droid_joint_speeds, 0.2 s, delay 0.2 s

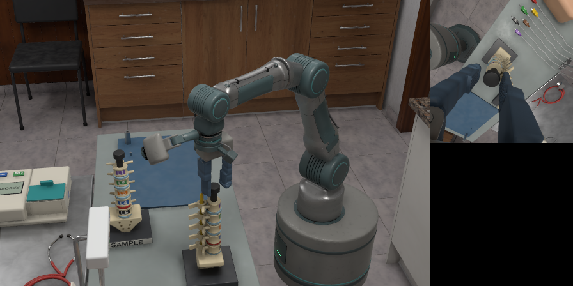R joints -37 17 71 0 92 103, 454 320 1143, 1 0 -100, 91 40 1, 41. Torso joints 34. Base. Camera 615 1538 2044, -12 -84 -53, -99 14 0

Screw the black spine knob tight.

[-0.06, -0.04, 0.06, -0.01, -0.02, -1.93, 0.55, 0.000, 0.000, 0.000, 0.00]
